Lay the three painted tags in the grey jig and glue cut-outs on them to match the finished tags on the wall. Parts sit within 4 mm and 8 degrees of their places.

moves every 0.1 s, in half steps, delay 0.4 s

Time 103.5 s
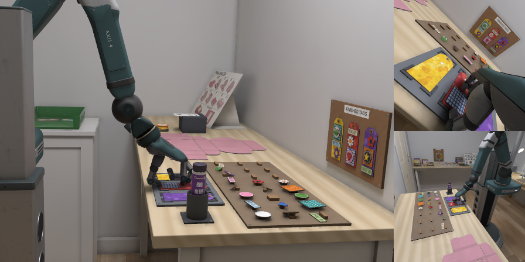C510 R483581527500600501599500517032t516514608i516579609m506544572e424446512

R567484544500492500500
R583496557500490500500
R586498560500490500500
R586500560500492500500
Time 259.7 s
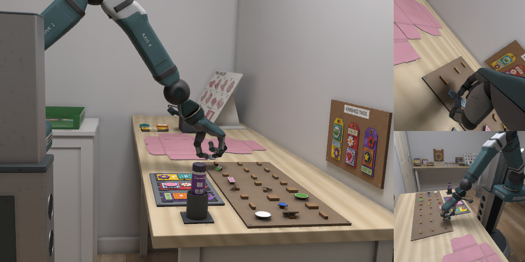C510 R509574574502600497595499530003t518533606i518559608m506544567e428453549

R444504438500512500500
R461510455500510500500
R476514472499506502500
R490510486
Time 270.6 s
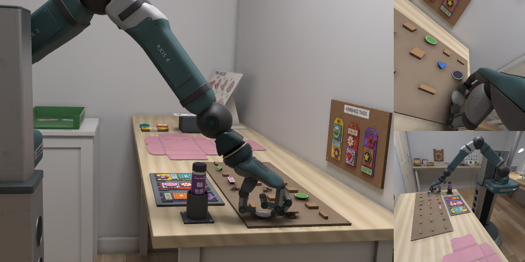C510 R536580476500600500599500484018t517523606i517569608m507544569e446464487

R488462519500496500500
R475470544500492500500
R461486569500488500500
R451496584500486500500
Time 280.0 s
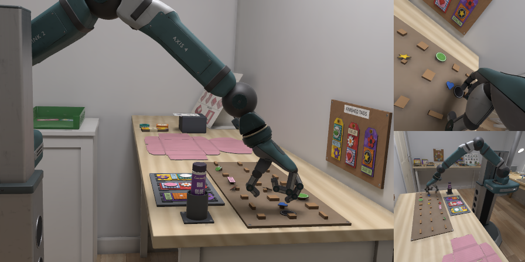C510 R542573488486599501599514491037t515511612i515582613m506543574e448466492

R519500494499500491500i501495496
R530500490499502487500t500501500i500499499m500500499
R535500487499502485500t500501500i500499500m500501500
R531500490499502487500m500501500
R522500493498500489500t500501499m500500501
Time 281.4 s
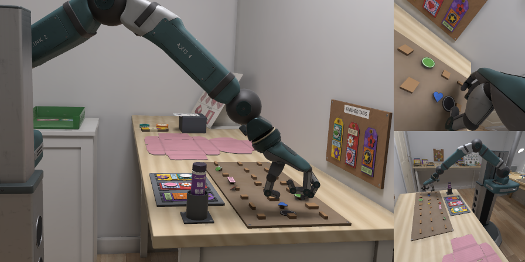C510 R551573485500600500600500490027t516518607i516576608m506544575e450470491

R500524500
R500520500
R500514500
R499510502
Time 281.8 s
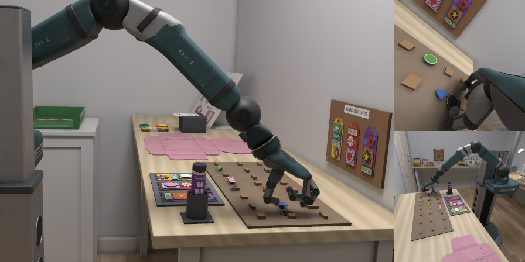C510 R552578485500600500600500490027t516518607i516576608m506544575e452472491

hold
hold
Rt501505500i501495500
hold
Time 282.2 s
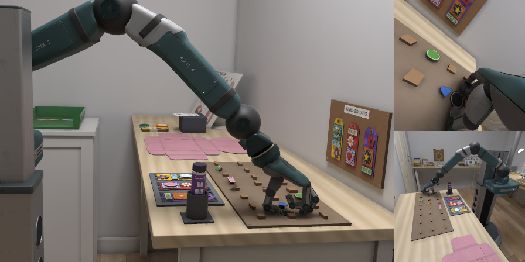C510 R552582485500600500600500490027t516518607i516576607m506544575e453474491

hold
Ri500495501
hold
Rt500501500
Rt499499500i500498500m500500499
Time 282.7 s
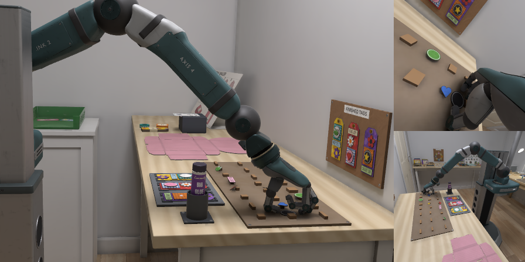C510 R552582485500600500600500490022t517521606i517573607m506544575e453474491

Rt500501499i501497499m500500497
hold
Rt500503499i500497499m500500497
Rm500500497
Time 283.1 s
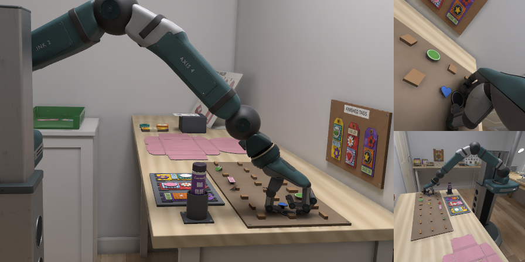C510 R552582485500600500600500490018t517523607i517569608m506544575e453474491

Ri500496499m500500497
Rt500502499m500500497
hold
R501496498m500500498
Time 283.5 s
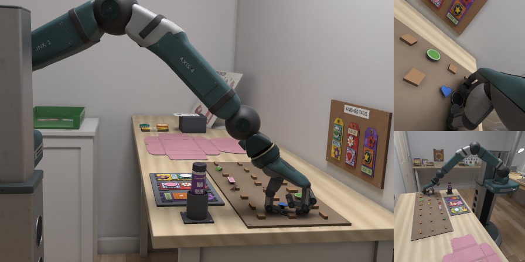C510 R552582485500600500600500490018t517522606i517568607m506544572e453474491

R500484500
R493466502
R483454506
R456460515500498500500
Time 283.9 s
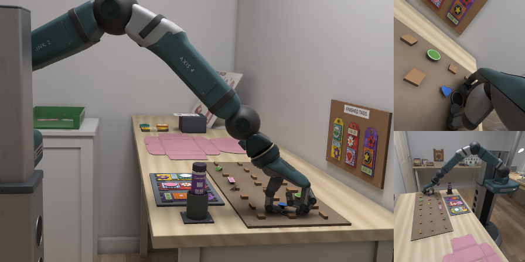C510 R551582485500600500600500490018t517523607i517569608m506544568e453474491

R428476526500496500500
R408490534500496500500
R399500537499494502500
R396504538499494502500
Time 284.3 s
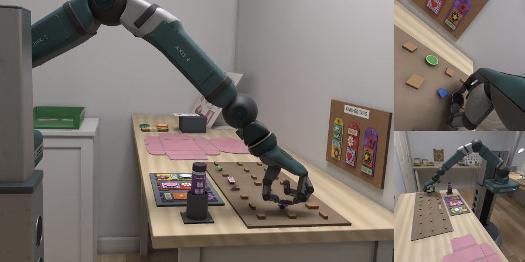C510 R549575486500600500600500491018t517523607i517569608m506544567e450470491

R398504538499494502500
R398502538499494502500
R398502538499492502500
R400504537499492502500
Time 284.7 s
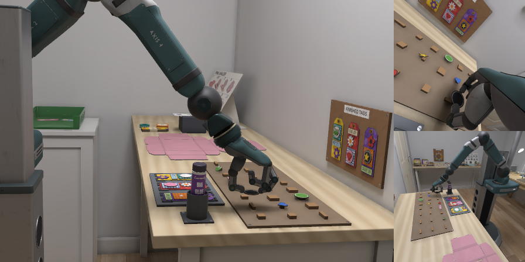C510 R528573493501600499600499495018t517523607i517569608m506544567e440457494

R408504534501492503500
R429502529502494501500
R450502520500496500500
R474502512
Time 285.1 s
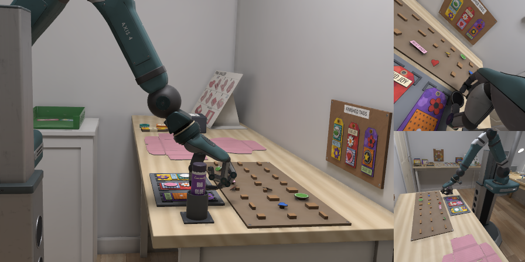C510 R506573501501600499600499500018t517523607i517569608m506544567e429448498

hold
R501500503499500502500
hold
R500500500
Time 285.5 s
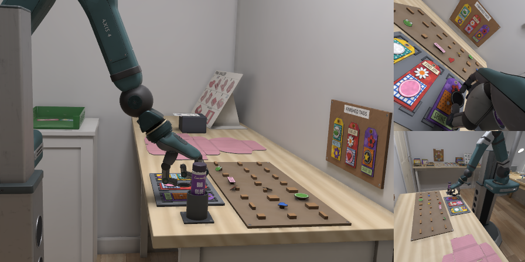C510 R492574506501600499600499504018t517523607i517569608m506544567e422443500

R500502500
R500516500500500500500
R502528501
R502526501
R500520500
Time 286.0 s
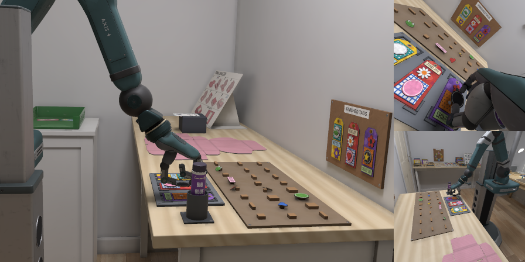C510 R492574506500600499600500504018t517523607i517569608m506544567e422443500

R498514499
R500508500t499501499i500497499
R500504500i500499500
Rt500499500i500501500
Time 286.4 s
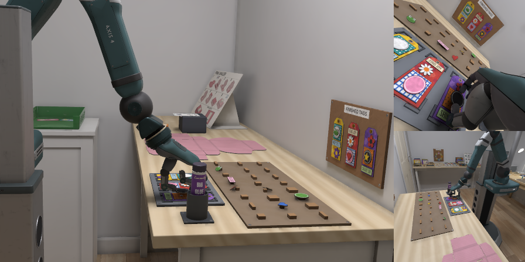C510 R492578506500600499600500505018t517523607i517569608m506544567e426446500

Rt500496501i500503500
Rt498494501i499505500
Rt499496500i499506500m500500503
Rt500498499m500500505
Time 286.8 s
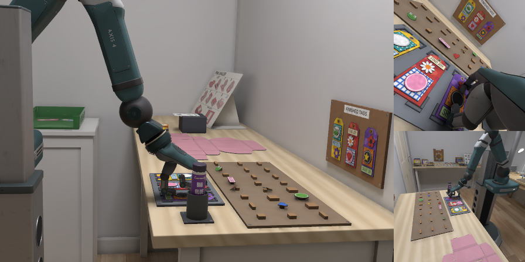C510 R492580506500600499600500504018t517523607i517569608m506544567e428447500

Rm500500506
hold
hold
R500492500m500500501
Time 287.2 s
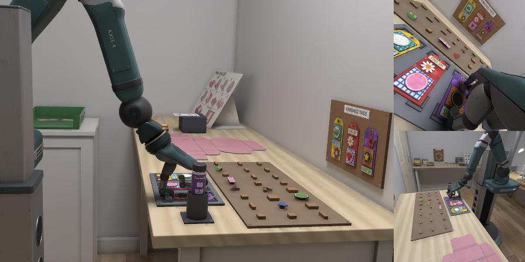C510 R492581506500600499600500504025t515518607i516574608m506544567e428447500

R500482500m500500501
R499464502
R500446504
R503424510500498500500
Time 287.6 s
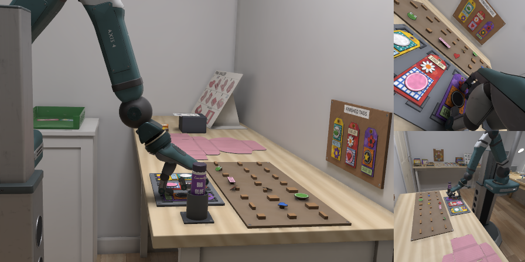C510 R492581506500600499600500504027t516518606i516576608m506544573e428447500

R503408514
R504404517500496500500
R507414522500496500500
R510444530502494501500
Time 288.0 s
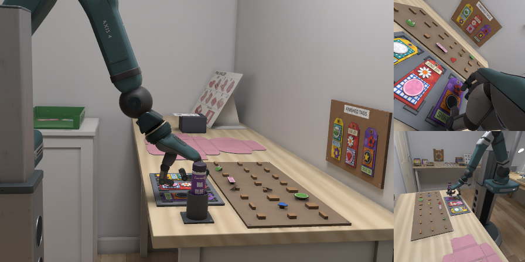C510 R492573507500600500600500505027t516518606i516576608m506544574e421443500

R511474534501494503500
R507492522500496500500
R501498509500498500500
hold
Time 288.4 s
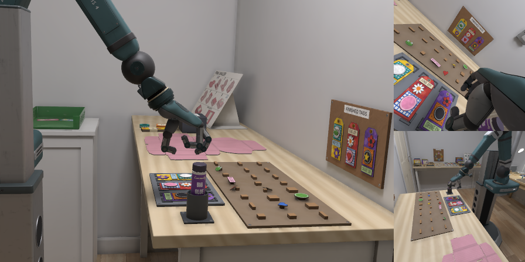C510 R493553510501600500600499507027t516518606i516576608m506544574e404436500

hold
B499500500
B492500500
B478500500
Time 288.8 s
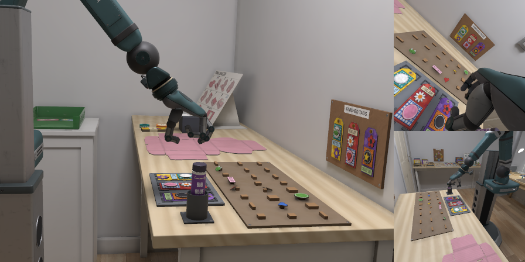C510 R494550514500600500599500511027t516518606i516576608m506544574e403436501

R501500496 B463500500
B451500500
B445500500
B445500500
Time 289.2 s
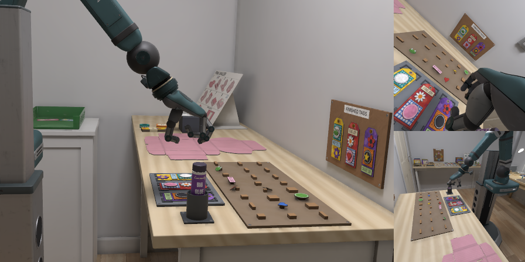C510 R494550514500600500599500511027t516518606i516576608m506544574e403436500

B451500500
B461500500
B474500500
B489500500
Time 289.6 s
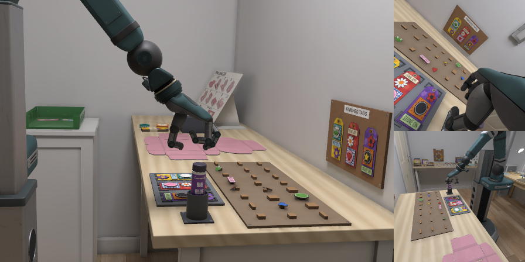C510 R497550494500600500599500511027t516518606i516576608m506544574e406436480

hold
hold
R502514501 B499500500
R504528500
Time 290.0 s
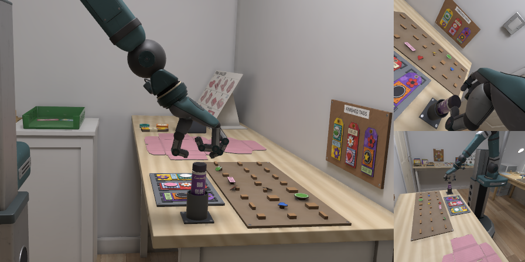C510 R500550476500600501599500511027t516518606i516576608m506544574e409436463

R504530500
R502522501
R498516499
R498510499
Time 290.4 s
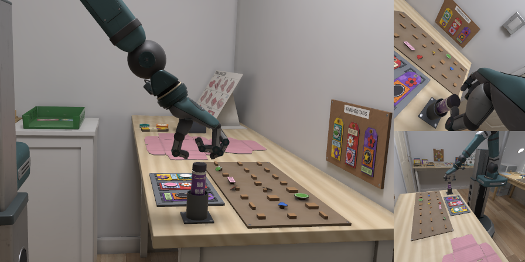C510 R500551476500600500599500511027t516518606i516576608m506544574e410436463

hold
hold
Rt501505500i501494500
Rt500507500i500498499
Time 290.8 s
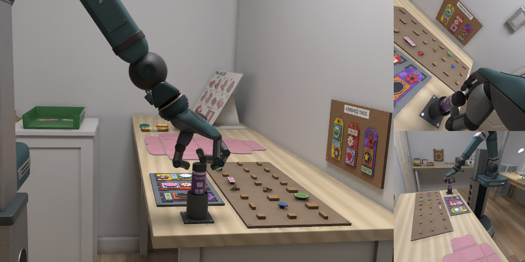C510 R501556476500600500599500511027t516518606i516576608m506544574e415437463

Rt500503500i501496499m500500499
Rt501507500i501495500m500500501
Rt501506500m500500501
Ri500495500
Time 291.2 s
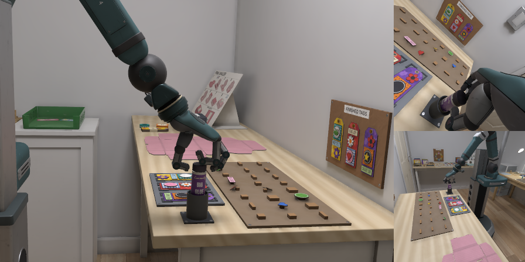C510 R501557476500600500599500511025t517519606i516575608m506544574e415437463

Rt500496500i500499500m500500499
Rt499499499i500496498m500500498
Rt500503498i501494497m500500497
Rt500508497i501492497m500500497
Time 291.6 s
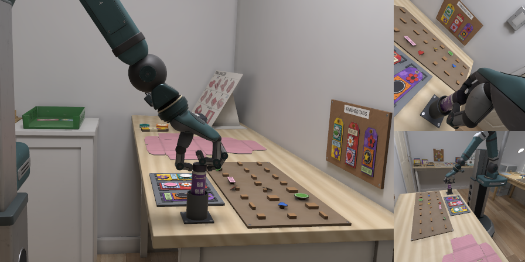C510 R501557476500600500599500511015t517526607i517569608m506544575e415437463

Rt501508498i501492498m500500497
Rt501508498m500500497
Rm500500497
Ri502491497m500500497
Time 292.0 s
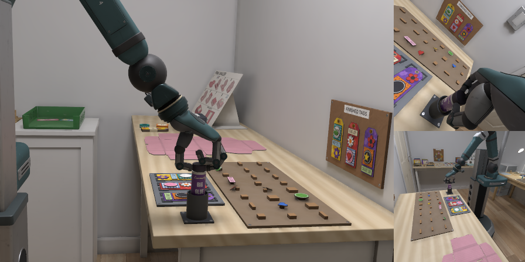C510 R501557476500600500599500511014t517525606i518566607m506544573e415437463

Rm500500497
R500498500
R500482500i501492496m500500497
R500462500
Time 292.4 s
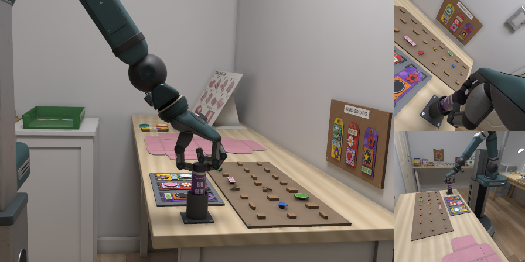C510 R501557476500600500599500511013t517526607i517566608m506544569e415437463

R500438500t500507497i501493497m500501497
R499426504500498500500t500506497
R494440521500494500500i501493497
R486466544500488500500
